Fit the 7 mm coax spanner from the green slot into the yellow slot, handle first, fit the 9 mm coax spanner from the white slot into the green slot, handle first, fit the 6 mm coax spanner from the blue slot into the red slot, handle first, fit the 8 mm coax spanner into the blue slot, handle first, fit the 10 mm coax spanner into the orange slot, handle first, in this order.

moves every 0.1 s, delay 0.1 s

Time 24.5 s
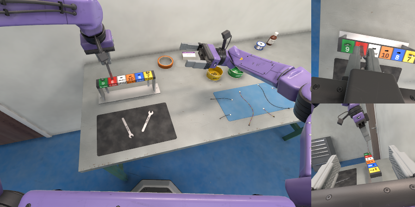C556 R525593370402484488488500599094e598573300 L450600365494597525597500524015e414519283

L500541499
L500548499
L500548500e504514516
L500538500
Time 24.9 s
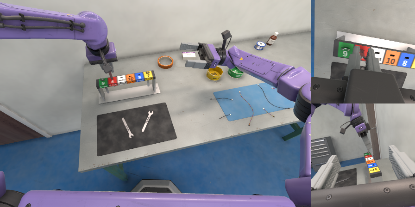C556 R525593370402484488488500599094e598573300 L450614365494597525597500524015e415522287

L500526499
L500514499
hold
hold
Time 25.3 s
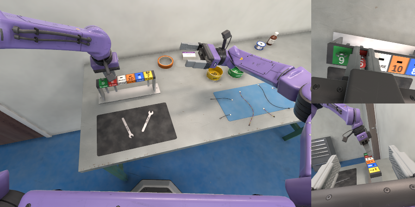C556 R525593370402484488488500599094e598573300 L450620365494597525597500524015e416524289

hold
hold
L500501500500500500518
hold
hold
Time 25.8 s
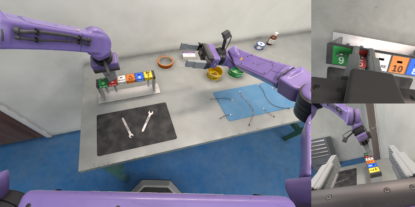C556 R525593370402484488488500599094e598573300 L450620365494597525597500524033e416524289

hold
L500496501
L500488501
L503479494499504500500
L508473480498510502500
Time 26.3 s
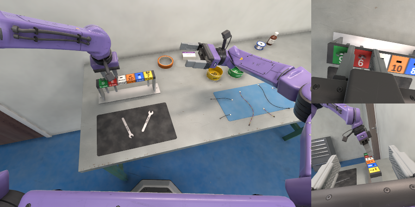C556 R525593370402484488488500599094e598573300 L450618365494597525597500523033e416523288

L512476468496520504500e486489482
L514485461494531506500e483494485
L515496462493539507500e481502491
L514504465492543508500e483507496
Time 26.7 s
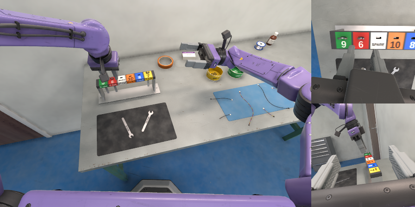C556 R525593370402484488488500599094e598573301 L454612355495597522600506495033e411521283

L513508468492544508500e484510500
L512510470493545508500e485512503
L512512470493545507500e485513504
L512514471493545506500
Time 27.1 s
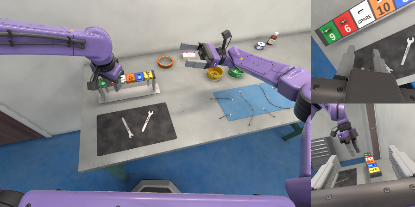C556 R525593370402484488488500599094e598573300 L458614345496599516585512448033e406524283

L512515472493545505500
L511516473494545504500
L511516472494545504500e488517507
L511516472494545503500
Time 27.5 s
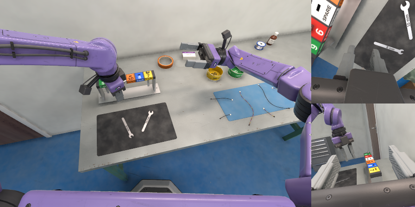C556 R525593370402484488488500599094e598573300 L462619336498599511549511413033e402528285

L511516472494545502500
L511517473494546502500
L512516473495546501500e493518509
L512516473495546501500e494519510
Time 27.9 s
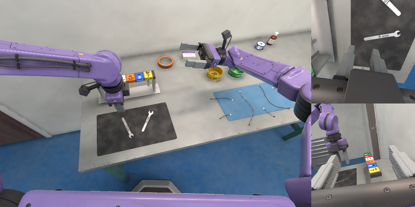C556 R525593370402484488488500599094e598573300 L466625327499600505500505400033e400534287

L512516472495546501500e495519510
L511516473496545500500e496518509
L511517472497545500500e498518509
L511518472498545500500e499517509
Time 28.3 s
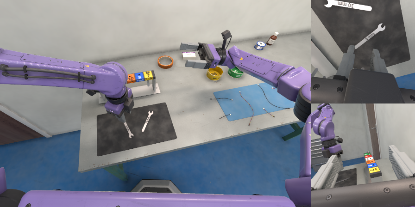C556 R525593370402484488488500599094e598573300 L469630319500600501452501412033e398540290

L513521470499544500500e502517511
L514526468500540500500
L513529471500532499500
L509528478500521499500
